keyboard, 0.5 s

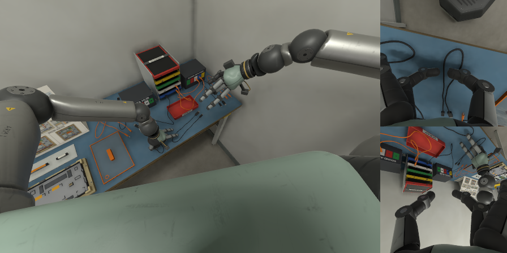R 80 417 420, -70 68 22, -30 0 -95, 34, tips 0 -27 144, 23 102 129, 0 25 146, -23 100 132. L -167 737 286, 4 100 4, -74 6 -67, 13, tips 0 16 129, 23 -103 129, 0 -14 131, -23 -103 129. Base. Camera 756, 0 88 48, 100 0 0

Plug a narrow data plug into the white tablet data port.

L> d1 f10 w1
